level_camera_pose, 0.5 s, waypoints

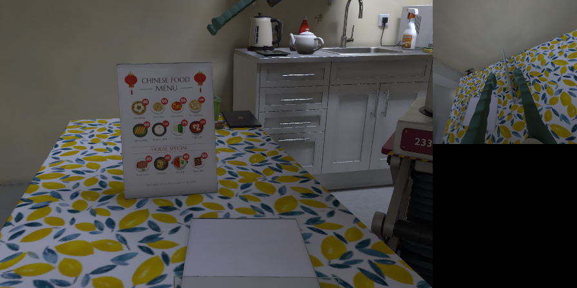R 2 23 923, -77 55 -31, -19 26 95, 43. Camera 395, 0 32 95, 100 0 0
R500506481423555469481526595043

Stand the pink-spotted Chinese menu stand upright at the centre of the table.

done
